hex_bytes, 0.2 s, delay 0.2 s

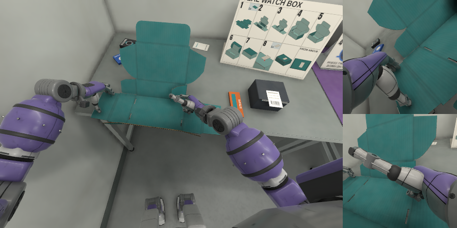R 22 503 302, -71 70 3, 8 5 100, 41, tips 123 19 41, 29 110 121, 5 40 64, -10 37 59. L -297 522 366, 0 100 1, -34 1 -94, 86, tips 15 3 125, 21 -98 126, 4 -98 125, -12 -98 121. Base. Head -6 60. Camera 1389, 0 87 50, 100 0 0

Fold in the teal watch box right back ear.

7F17BA7AD8228007FD92C8008008008008008008008008008008008008008008008008008004358008008008008008007FC809810800800800800800800800800
